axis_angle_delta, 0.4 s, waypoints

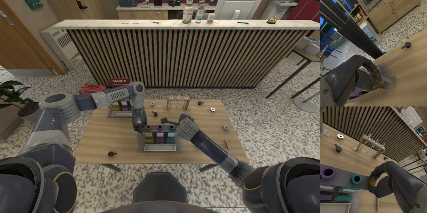R 406 -123 144, 1 1 -100, 95 -31 0, 16, tips 13 29 124, 24 59 125, 6 61 125, -10 43 56, -22 42 51. L 406 127 143, 0 -1 -100, 100 9 -1, 15, tips 16 -31 124, 24 -61 125, 6 -62 125, -10 -43 56, -22 -42 51. Base. Head 0 52. Camera 110 0 725, 61 0 -79, 0 -100 0

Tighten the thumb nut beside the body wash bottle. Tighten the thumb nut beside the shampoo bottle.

right position: 0.0 0.0 0.1; rotation: -0.12 0.01 0.99 4.5; gripper: 0.4; thumb: 0.0 -0.1 0.0; index: 0.0 0.1 0.0; middle: 0.0 0.1 0.1; ring: 0.0 0.0 0.0; little: 0.1 0.0 0.0
left position: -0.1 0.0 0.0; rotation: 0.10 -0.12 0.99 4.4; gripper: 0.3; thumb: -0.1 0.1 0.0; index: 0.0 0.0 0.0; middle: 0.0 0.0 0.0; ring: 0.0 0.0 0.0; little: 0.1 0.0 0.0
base: 0.0 0.0 0.0
